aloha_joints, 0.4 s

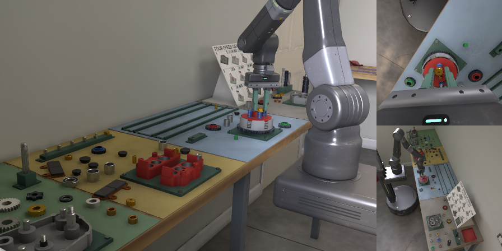R joints 27 27 105 -1 49 -160, 373 -237 952, -1 0 -100, 73 68 -1, 26. Torso joints 465. Base. Camera -184 1099 1283, 52 -81 -27, -84 -55 3
[0.476, 0.471, 1.826, -0.011, 0.848, -2.789, 0.23, 0.465, 0.000, 0.000, 0.000]

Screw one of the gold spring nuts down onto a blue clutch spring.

[0.477, 0.472, 1.827, -0.011, 0.847, -2.894, 0.00, 0.465, 0.000, 0.000, 0.000]
